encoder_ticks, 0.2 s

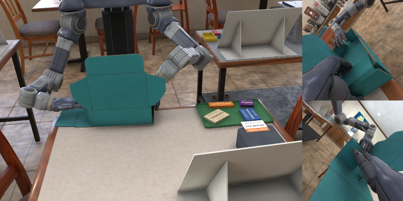R joints 41 40 -37 68 94 -93 -88, 513 -157 749, 14 54 -83, -1 84 55, 28, tips 54 104 75, 27 142 98, 4 153 102, -17 145 97, -40 124 83. L joints 32 64 -58 73 89 -83 -68, 547 91 802, 16 -12 -98, 10 99 -10, 66, tips 15 -6 124, 21 -87 125, 4 -87 125, -12 -89 121, -27 -90 109. Torso joints 410. Base. Camera 1588 31 1428, -86 7 -50, 10 99 -4
2518,2498,1627,2818,3118,984,1047,28,54,104,75,27,142,98,4,153,102,-17,145,97,-40,124,83,2414,2773,1390,2875,3066,1099,1270,66,15,-6,124,21,-87,125,4,-87,125,-12,-89,121,-27,-90,109,410,0,0,2048

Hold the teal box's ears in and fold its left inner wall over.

2514,2501,1622,2809,3109,985,1053,27,53,105,75,27,141,99,4,153,102,-17,145,97,-40,118,90,2411,2775,1391,2868,3067,1098,1265,74,15,-1,124,21,-93,125,4,-93,125,-12,-91,122,-27,-95,107,409,0,0,2048
